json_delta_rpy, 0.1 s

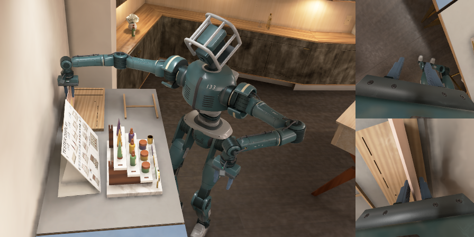R 380 -713 124, -1 1 -100, 71 -70 -1, 24. L 419 342 149, 0 0 -100, 0 -100 0, 54. Base. Camera 1413 685 1188, -70 -43 -58, -58 81 10

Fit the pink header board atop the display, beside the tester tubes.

{"right": {"position": {"x": 0.4, "y": 0.1, "z": -0.1}, "grip": 0.00}}
